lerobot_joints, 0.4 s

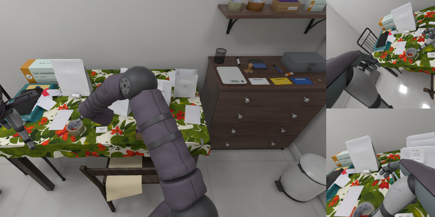R joints 6 47 3 91 32 -31 16, 800 -248 164, 67 41 -61, 57 -82 7, 114, tips 15 -25 137, 24 109 141, 6 109 141, -9 32 70, -23 32 63. L joints -7 23 26 90 125 -54 -129, 584 -2 390, 0 0 -100, -100 0 0, 114, tips 15 24 137, 21 -109 141, 4 -109 141, -13 -110 136, -28 -111 118. Torso joints 539. Camera 31 -59 837, 50 -51 -70, -72 -70 0
{"right_j1.pos": 5.7, "right_j2.pos": 47.4, "right_j3.pos": 3.3, "right_j4.pos": 90.7, "right_j5.pos": 31.9, "right_j6.pos": -30.6, "right_j7.pos": 15.7, "right_grip.pos": 100, "right_thumb_x.pos": 15.1, "right_thumb_y.pos": -24.7, "right_thumb_z.pos": 137.3, "right_index_x.pos": 23.8, "right_index_y.pos": 109.1, "right_index_z.pos": 140.7, "right_middle_x.pos": 6.1, "right_middle_y.pos": 109.5, "right_middle_z.pos": 140.6, "right_ring_x.pos": -8.9, "right_ring_y.pos": 31.7, "right_ring_z.pos": 70.4, "right_little_x.pos": -22.6, "right_little_y.pos": 31.9, "right_little_z.pos": 63.0, "left_j1.pos": -7.0, "left_j2.pos": 23.3, "left_j3.pos": 26.0, "left_j4.pos": 90.4, "left_j5.pos": 124.5, "left_j6.pos": -54.2, "left_j7.pos": -129.3, "left_grip.pos": 100, "left_thumb_x.pos": 15.0, "left_thumb_y.pos": 24.4, "left_thumb_z.pos": 137.4, "left_index_x.pos": 21.1, "left_index_y.pos": -109.2, "left_index_z.pos": 140.6, "left_middle_x.pos": 4.0, "left_middle_y.pos": -109.3, "left_middle_z.pos": 140.5, "left_ring_x.pos": -12.6, "left_ring_y.pos": -110.0, "left_ring_z.pos": 135.9, "left_little_x.pos": -28.1, "left_little_y.pos": -111.1, "left_little_z.pos": 118.1, "t1.pos": 538.7}

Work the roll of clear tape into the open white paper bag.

{"right_j1.pos": 6.0, "right_j2.pos": 56.7, "right_j3.pos": 7.9, "right_j4.pos": 90.3, "right_j5.pos": 32.6, "right_j6.pos": -44.7, "right_j7.pos": 24.4, "right_grip.pos": 100, "right_thumb_x.pos": 15.1, "right_thumb_y.pos": -24.4, "right_thumb_z.pos": 137.4, "right_index_x.pos": 23.5, "right_index_y.pos": 109.2, "right_index_z.pos": 140.7, "right_middle_x.pos": 5.4, "right_middle_y.pos": 109.5, "right_middle_z.pos": 140.6, "right_ring_x.pos": -8.9, "right_ring_y.pos": 31.8, "right_ring_z.pos": 70.3, "right_little_x.pos": -22.6, "right_little_y.pos": 32.0, "right_little_z.pos": 62.9, "left_j1.pos": -7.0, "left_j2.pos": 23.3, "left_j3.pos": 26.0, "left_j4.pos": 90.5, "left_j5.pos": 124.6, "left_j6.pos": -54.2, "left_j7.pos": -129.3, "left_grip.pos": 100, "left_thumb_x.pos": 15.0, "left_thumb_y.pos": 24.4, "left_thumb_z.pos": 137.4, "left_index_x.pos": 21.1, "left_index_y.pos": -109.2, "left_index_z.pos": 140.6, "left_middle_x.pos": 4.0, "left_middle_y.pos": -109.3, "left_middle_z.pos": 140.5, "left_ring_x.pos": -12.6, "left_ring_y.pos": -110.0, "left_ring_z.pos": 135.9, "left_little_x.pos": -28.1, "left_little_y.pos": -111.1, "left_little_z.pos": 118.1, "t1.pos": 538.7}
